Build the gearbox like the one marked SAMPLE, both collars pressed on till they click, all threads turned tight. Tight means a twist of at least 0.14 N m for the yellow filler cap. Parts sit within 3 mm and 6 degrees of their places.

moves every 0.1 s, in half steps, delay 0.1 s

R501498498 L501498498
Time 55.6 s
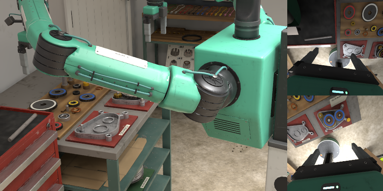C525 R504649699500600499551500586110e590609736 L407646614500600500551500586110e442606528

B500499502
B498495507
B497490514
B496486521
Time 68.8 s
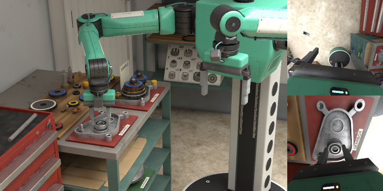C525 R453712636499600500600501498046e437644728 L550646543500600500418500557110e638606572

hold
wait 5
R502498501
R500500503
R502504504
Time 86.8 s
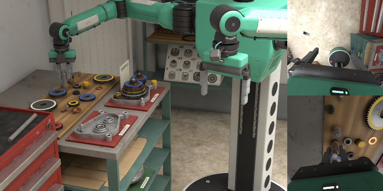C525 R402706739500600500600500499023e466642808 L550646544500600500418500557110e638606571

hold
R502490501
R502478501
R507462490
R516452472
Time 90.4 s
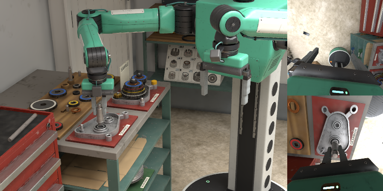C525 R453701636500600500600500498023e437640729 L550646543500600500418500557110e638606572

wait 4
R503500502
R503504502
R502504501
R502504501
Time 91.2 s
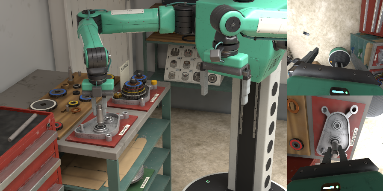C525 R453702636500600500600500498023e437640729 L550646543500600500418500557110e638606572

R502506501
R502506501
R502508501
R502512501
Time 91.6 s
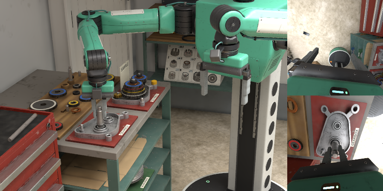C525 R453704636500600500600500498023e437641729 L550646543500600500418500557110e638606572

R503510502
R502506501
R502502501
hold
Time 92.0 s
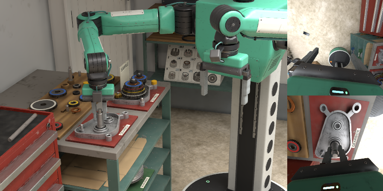C525 R453707636500600500600500498023e437642729 L550646543500600500418500557110e638606572

hold
R502500501500500500510
R502500501500500500507
hold
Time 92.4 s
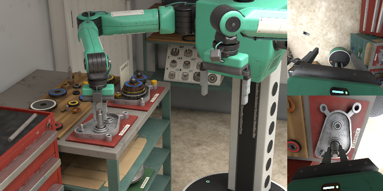C525 R453707636500600500600500498032e437642728 L550646543500600500418500557110e638606571

hold
R502490501
R502474501
R500448507
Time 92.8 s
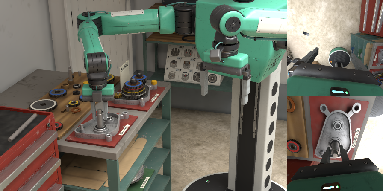C525 R453706636500600500600500498030e437642728 L550647543500600500418500557110e638606571

R497424518
R486428542
R473454572e498484569
R464478595e502494591
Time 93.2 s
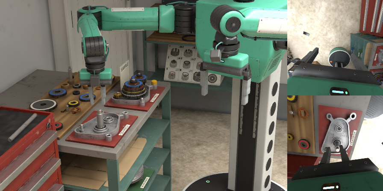C525 R451693640500600500600500499030e437637734 L550647543500600500418500557110e638606571

R461490603e507500600
R462494601e513504597
R463494600e518506593
R463494600e523504590
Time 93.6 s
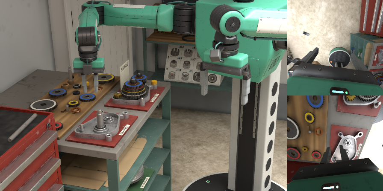C525 R442690662500600499600500499030e439637756 L550647544500600500418500557110e638606572

R465494601
R465492601
R463494600
R463494600
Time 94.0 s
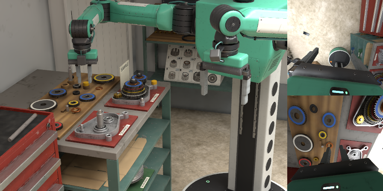C525 R433689686500600499600500499030e445639777 L550646544500600500418500557110e638606572

R463494600
R462494601
R463494600
R464492598502500501500
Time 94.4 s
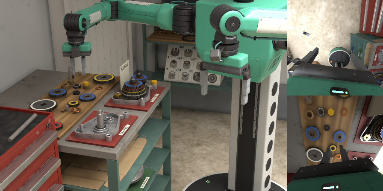C525 R424688708500600499600500499030e455641795 L550646544500600500418500557110e638606572

R465492601
R465494601
R463494600e540510540
R464494598e534512531
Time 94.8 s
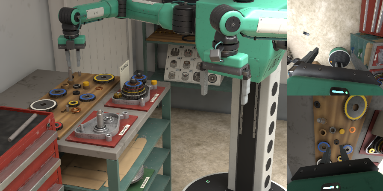C525 R416687728500600499600500499030e466642808 L550646544500600500418500557110e637606572

R467496595e533506530
R472504581e526502522
R480514560e514504511
R489516534
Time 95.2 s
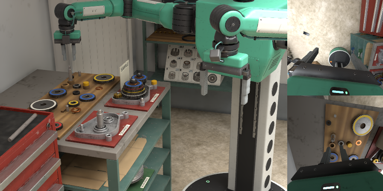C525 R407688749500600499600500499030e474644815 L550646544500600500418500557110e637606571

R496514515
R500510503
hold
hold
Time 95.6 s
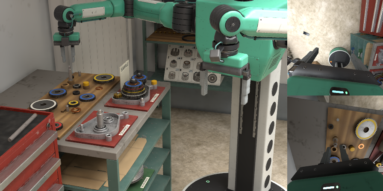C525 R406691752500600499600500499030e475644816 L550647544500600500418500557110e638606571

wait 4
R504498498
hold
R504496501501500498500
hold
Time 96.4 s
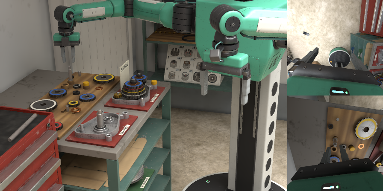C525 R406691752500600500600500499030e475644816 L550646544500600500418500557110e638606571

hold
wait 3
R503512500
R501526498
R502540501
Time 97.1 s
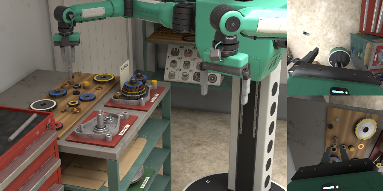C525 R406692752500600500600500499030e475644816 L550646544500600500418500557110e638606571

R502550501
R503548500e497504498
R503536500
R503522500
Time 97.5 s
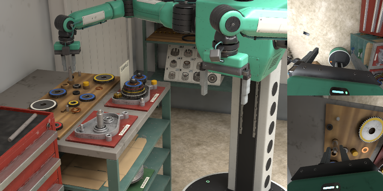C525 R406703752500600500600500499030e475644816 L550646544500600500418500557110e638606571

R502510501
R503504502
hold
hold
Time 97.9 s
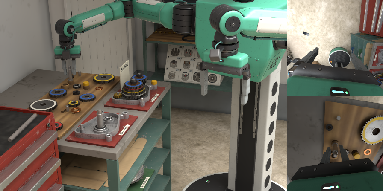C525 R406707752500600500600500498030e475644816 L550646544500600500418500557110e637606571

hold
R503496500500500500470
hold
hold
hold
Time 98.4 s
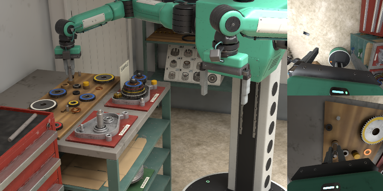C525 R406707752500600500600500498016e475644816 L550646544500600500418500557110e637606571

R502490501
R502478501
R508464493
R515450476
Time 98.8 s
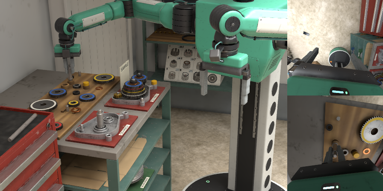C525 R406704752501600500600499498016e475644816 L550646544500600500418500557110e637606571

R526450455
R538466429e474500478
R547482413499500502500e467502470
R549490407e466500469
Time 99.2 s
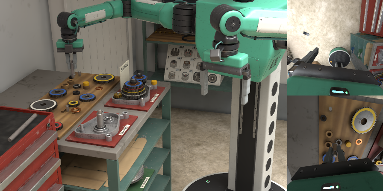C525 R413696740500600500600500499016e472644814 L550646544500600500418500557110e637606571

R551494408
R552498407
R552500407
R549498407
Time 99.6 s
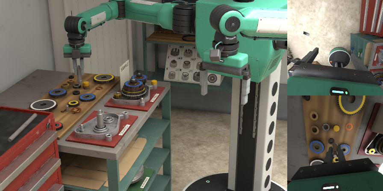C525 R424695719500600500600500499016e464643806 L550646544500600500418500557110e637606571

R549498407
R551498408
R551498408
R551498408
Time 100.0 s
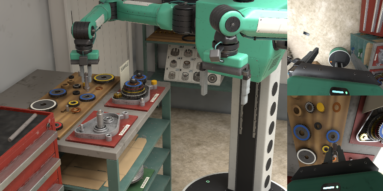C525 R434696699500600500600500498016e454641793 L550646544500600500418500557110e637606571

R551500408
R549498407e461488408
R549498407e463484405
R551498408e467488403
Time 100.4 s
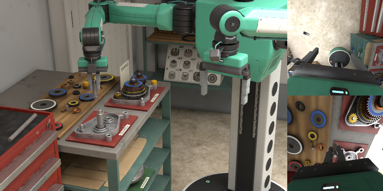C525 R445696678500600500600500498016e444639775 L550646544500600500418500557110e638606571

R551500411e474494398
R547502413e479496397
R540508427e486498415
R531516448497500500500
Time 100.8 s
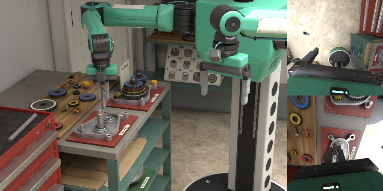C525 R454697661500600501600500498016e438637753 L550646543500600500418500557110e638606571

R519518472
R508516489
R503510500
R500502503
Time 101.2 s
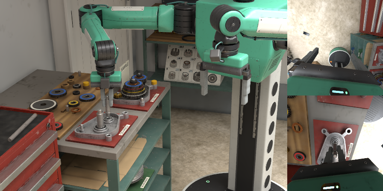C525 R458701653500600500600500498016e437638744 L550646543500600500418500557110e638606572

hold
hold
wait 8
R502500501
R502504501
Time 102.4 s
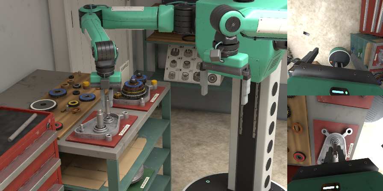C525 R458701653500600500600500498016e437638745 L550646543500600500418500557110e638606572

R502506501
R502506501
R503506502
R503506502
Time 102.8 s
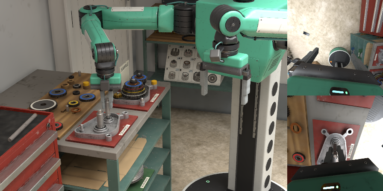C525 R458703653500600500600500498016e437639745 L550646543500600500418500557110e638606572

R502510501
R502512501
R502512501
R502508501
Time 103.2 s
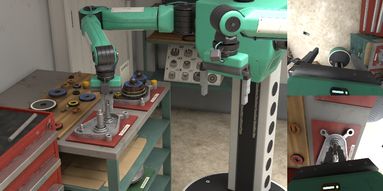C525 R458706653500600500600500498016e437640744 L550646543500600500418500557110e638606572

hold
hold
R502502501500500500510
R502502501500500500507
hold
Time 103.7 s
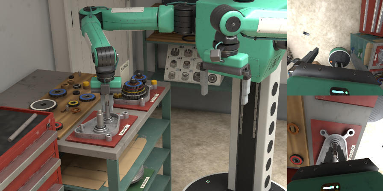C525 R458707653500600500600500498024e437640744 L550646543500600500418500557110e638606572

hold
R504488501
R502472501
R499450504500498500500
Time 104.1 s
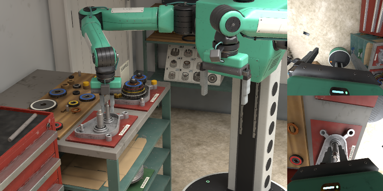C525 R458707653500600500600500498023e437640744 L550646543500600500418500557110e638606571

R496426512500494500500
R488430533500490500500
R471460566500484500500
R459488589500480500521e516498592
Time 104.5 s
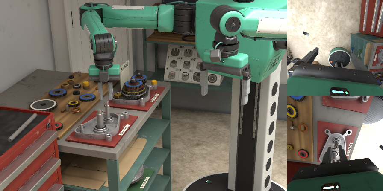C525 R457694657500600500600500503023e437637749 L550647543500600500418500557110e638606571

R455504596502480501500
R455510594502480501500
R455514594503480500500
R455514594503480500500
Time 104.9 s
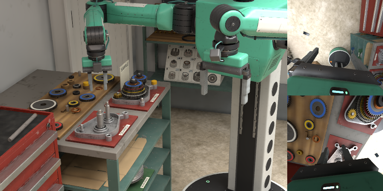C525 R447694676500600499598500518044e442638771 L550646544500600500418500557110e638606571

R457512595500480500500
R457512595500480500500
R457512595502480501500
R456512592502478501500
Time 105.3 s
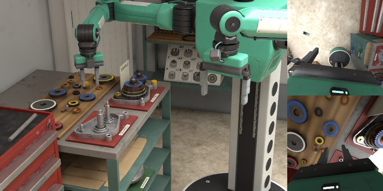C525 R438696694500600499595500531044e452640790 L550646543500600500418500557110e638606571

R456512592502478501500e547510558
R458512593500480500500e546512552
R458512593500480500500e544510548
R460512590502480501500e538504539
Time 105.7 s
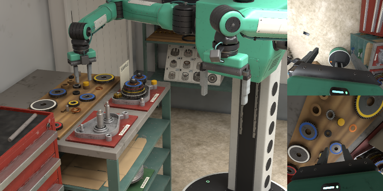C525 R427700715500600500589500546044e463642804 L550647544500600500418500557110e637606572

R460514587503482500500e533504532
R466520572501484498500
R476524552500486500500
R487522530500490503500
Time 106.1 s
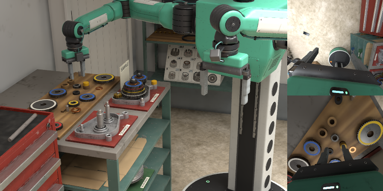C525 R418704734501600500581500558044e471643813 L550646544500600500418500557110e637606571

R498516513
R503510502
hold
hold
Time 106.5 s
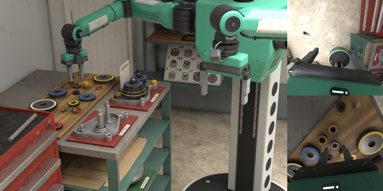C525 R415709740500600500578500563044e472643814 L550646544500600500418500557110e637606571

hold
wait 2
R501496498
hold
R503496500
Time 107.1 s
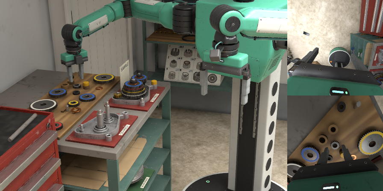C525 R415709739500600500578500563044e472643814 L550646544500600500418500557110e637606571

hold
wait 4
R503512500
R503524500
R502532501
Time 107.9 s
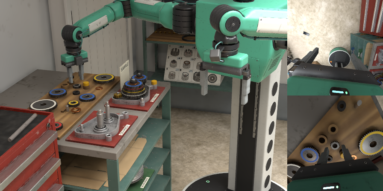C525 R415710739500600500578500563044e472643814 L550646544500600500418500557110e637606571

R503532502
R503524502
R502510501
R503502500
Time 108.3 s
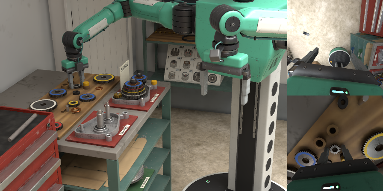C525 R415717739500600500578500563044e471642813 L550646544500600500418500557110e637606571

R503500500500498500500
hold
R502496501500500500500
R503496500500500500460
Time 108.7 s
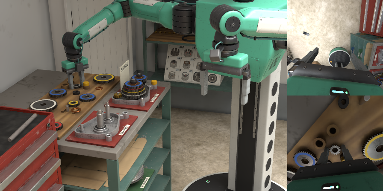C525 R415717739500600500577500563044e471642813 L550646544500600500418500557110e637606571

R503498500500500500460
R503498500500500500460
hold
R502496501
R502482501e503508502
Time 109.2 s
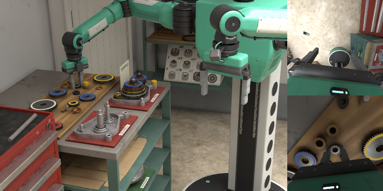C525 R415717739500600500578500563031e471642812 L550646544500600500418500557110e637606571

R504466498
R512444484
R521432466
R533444440
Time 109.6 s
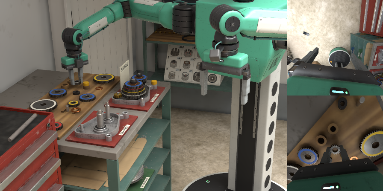C525 R416711738500600500577500563031e471643813 L550646544500600500418500557110e637606571

R540466420
R544478411
R545480409
R549482412
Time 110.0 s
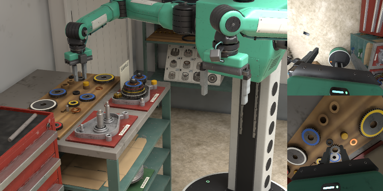C525 R424702722500600500577500563031e464642806 L550646543500600500418500557110e637606571

R549480412
R547480410
R547482410497500500500
R547482410
